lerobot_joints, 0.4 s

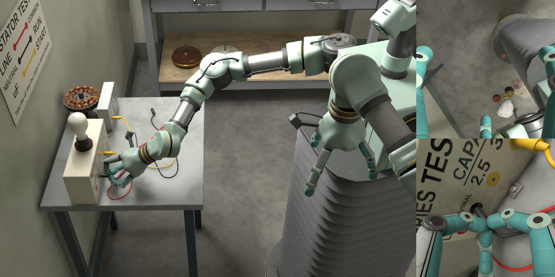R joints 79 26 -108 67 42 -61 -67, 767 -256 46, 78 -24 -57, -55 17 -82, 2, tips 0 -6 130, 11 4 133, -8 5 133. L joints 130 49 -80 118 -101 143 -67, 306 230 426, 0 0 -100, 0 -100 0, 142, tips 0 82 147, 71 -41 147, -71 -41 147. Torso joints 349. Base. Camera 737 810 1160, -20 -70 -69, -96 29 -2
{"right_j1.pos": 79.0, "right_j2.pos": 25.7, "right_j3.pos": -107.9, "right_j4.pos": 66.9, "right_j5.pos": 41.8, "right_j6.pos": -61.0, "right_j7.pos": -67.4, "right_grip.pos": 1, "right_thumb_x.pos": 0.0, "right_thumb_y.pos": -6.2, "right_thumb_z.pos": 130.4, "right_index_x.pos": 10.8, "right_index_y.pos": 4.4, "right_index_z.pos": 133.0, "right_middle_x.pos": -7.7, "right_middle_y.pos": 4.7, "right_middle_z.pos": 132.9, "left_j1.pos": 130.3, "left_j2.pos": 49.3, "left_j3.pos": -79.7, "left_j4.pos": 117.8, "left_j5.pos": -101.5, "left_j6.pos": 143.2, "left_j7.pos": -66.7, "left_grip.pos": 100, "left_thumb_x.pos": 0.0, "left_thumb_y.pos": 82.0, "left_thumb_z.pos": 146.6, "left_index_x.pos": 71.1, "left_index_y.pos": -41.1, "left_index_z.pos": 146.5, "left_middle_x.pos": -71.1, "left_middle_y.pos": -41.0, "left_middle_z.pos": 146.5, "t1.pos": 349.4, "forward.pos": 0.0, "left.pos": 0.0, "turn_left.pos": 0.0}

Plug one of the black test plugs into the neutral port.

{"right_j1.pos": 77.0, "right_j2.pos": 23.2, "right_j3.pos": -107.9, "right_j4.pos": 60.1, "right_j5.pos": 34.3, "right_j6.pos": -57.1, "right_j7.pos": -65.3, "right_grip.pos": 0, "right_thumb_x.pos": 0.0, "right_thumb_y.pos": -4.2, "right_thumb_z.pos": 129.3, "right_index_x.pos": 1.9, "right_index_y.pos": 1.0, "right_index_z.pos": 127.4, "right_middle_x.pos": 1.1, "right_middle_y.pos": -0.3, "right_middle_z.pos": 126.8, "left_j1.pos": 130.1, "left_j2.pos": 49.1, "left_j3.pos": -80.0, "left_j4.pos": 117.4, "left_j5.pos": -101.8, "left_j6.pos": 143.1, "left_j7.pos": -67.1, "left_grip.pos": 100, "left_thumb_x.pos": 0.0, "left_thumb_y.pos": 82.0, "left_thumb_z.pos": 146.6, "left_index_x.pos": 71.1, "left_index_y.pos": -41.1, "left_index_z.pos": 146.5, "left_middle_x.pos": -71.1, "left_middle_y.pos": -41.0, "left_middle_z.pos": 146.5, "t1.pos": 349.4, "forward.pos": 0.1, "left.pos": 0.0, "turn_left.pos": 0.0}
